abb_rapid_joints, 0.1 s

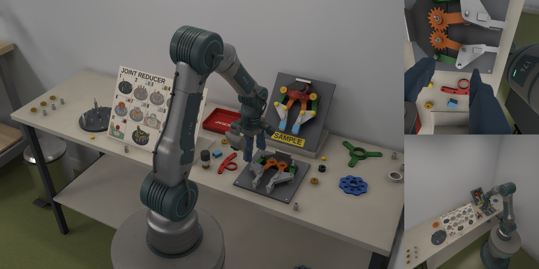R joints -3 17 124 0 44 -88, 433 21 933, -8 0 -100, -100 -2 8, 70. Torso joints 143. Base. Camera -538 -680 1911, 59 56 -59, 66 -75 -5
MoveAbsJ [-2.9,16.6,124.2,0.1,43.6,-88.1], vmax, fine, tool0;
g_MoveTo 70.1;
Set_torso [143.4];
Set_base [0.0,0.0,0.0];

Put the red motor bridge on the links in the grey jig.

MoveAbsJ [-4.8,16.9,123.9,-1.7,44.1,-101.4], vmax, fine, tool0;
Set_base [0.0,0.3,0.0];
